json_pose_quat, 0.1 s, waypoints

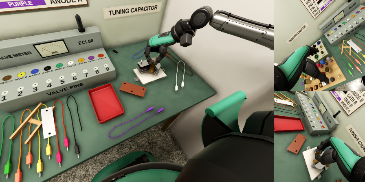R 440 -301 934, 1 1 -100, 77 64 1, 7, tips 15 35 125, 23 57 125, 7 58 126, -10 41 60, -21 41 54. L 320 378 1071, 0 0 -100, -100 0 0, 96, tips 15 12 123, 21 -106 124, 4 -106 125, -13 -107 122, -28 -104 102. Base. Head -28 47. Camera 134 -37 1260, 49 -32 -81, -46 -89 7
{"right": {"position": [0.440, -0.301, 0.934], "rotation": [0.001, 0.425, 0.905, 0.005], "gripper": 0.007, "thumb": [0.015, 0.035, 0.125], "index": [0.023, 0.057, 0.125], "middle": [0.007, 0.058, 0.126], "ring": [-0.010, 0.041, 0.060], "little": [-0.021, 0.041, 0.054]}, "left": {"position": [0.320, 0.378, 1.071], "rotation": [0.001, 0.707, -0.707, 0.000], "gripper": 0.096, "thumb": [0.015, 0.012, 0.123], "index": [0.021, -0.106, 0.124], "middle": [0.004, -0.106, 0.125], "ring": [-0.013, -0.107, 0.122], "little": [-0.028, -0.104, 0.102]}, "base": [0.000, 0.000, 0.000], "head": [-0.481, 0.820]}

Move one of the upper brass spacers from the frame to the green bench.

{"right": {"position": [0.398, -0.311, 0.922], "rotation": [0.000, 0.349, 0.937, 0.005], "gripper": 0.000, "thumb": [0.016, 0.042, 0.123], "index": [0.023, 0.054, 0.124], "middle": [0.007, 0.054, 0.124], "ring": [-0.010, 0.042, 0.059]}, "left": {"position": [0.321, 0.378, 1.071]}}
